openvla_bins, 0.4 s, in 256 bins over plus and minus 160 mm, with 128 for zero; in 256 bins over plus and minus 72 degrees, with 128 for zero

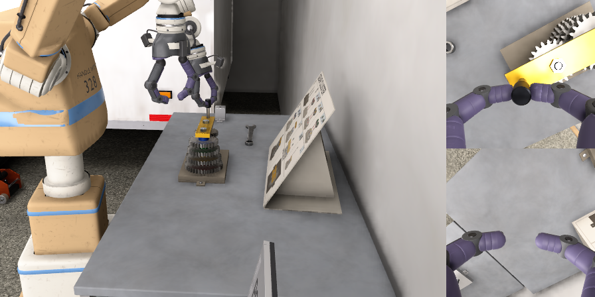R -106 -99 1006, -1 93 36, 68 -26 68, 28, tips 0 -23 130, 0 22 131. L -42 -128 1420, 23 94 24, -49 32 -81, 12, tips 0 15 130, 0 -13 130. Base. Camera 562, 1 -93 -36

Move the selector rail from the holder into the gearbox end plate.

128 128 128 128 128 128 57 128 128 128 128 128 128 128 144 134 128 128 128 0 128 128 128 128 128 128 128 128 128
